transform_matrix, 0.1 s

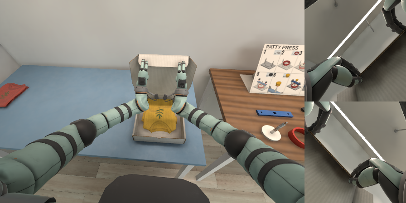R 629 -80 320, 99 1 11, -11 0 99, 4, tips 13 35 104, 17 51 104, 2 53 107. L 627 89 323, 99 0 13, 13 -1 -99, 5, tips 14 -33 105, 18 -49 106, 4 -51 108. Base. Head 5 50. Camera 73 8 716, 63 6 -77, 9 -100 0
right matrix: -0.005 -0.112 0.994 0.629 1.000 0.004 0.005 -0.080 -0.005 0.994 0.111 0.320; gripper: 0.004; thumb: 0.013 0.035 0.104; index: 0.017 0.051 0.104; middle: 0.002 0.053 0.107
left matrix: 0.002 0.126 0.992 0.627 -1.000 -0.007 0.003 0.089 0.007 -0.992 0.126 0.323; gripper: 0.005; thumb: 0.014 -0.033 0.105; index: 0.018 -0.049 0.106; middle: 0.004 -0.051 0.108
base: 0.000 0.000 0.000
head: 0.087 0.872

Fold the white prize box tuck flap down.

right matrix: -0.001 -0.099 0.995 0.632 1.000 -0.001 0.001 -0.081 0.001 0.995 0.099 0.314; gripper: 0.000; thumb: 0.014 0.043 0.101; index: 0.017 0.046 0.103; middle: 0.003 0.041 0.101
left matrix: 0.002 0.106 0.994 0.632 -1.000 -0.010 0.003 0.089 0.010 -0.994 0.106 0.314; gripper: 0.000; thumb: 0.015 -0.043 0.101; index: 0.017 -0.037 0.102; middle: 0.004 -0.037 0.102
head: 0.090 0.872
